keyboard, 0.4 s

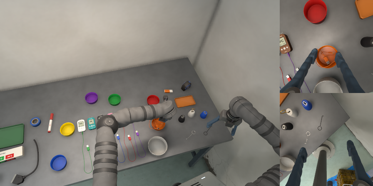R 502 1034 470, 0 100 0, 94 0 -33, 124. L 173 1146 589, -4 96 29, 96 11 -26, 56. Camera 1227, 3 83 56, 100 -4 0

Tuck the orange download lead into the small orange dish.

L> a2 r10 w1 i13 q8 l3 z37
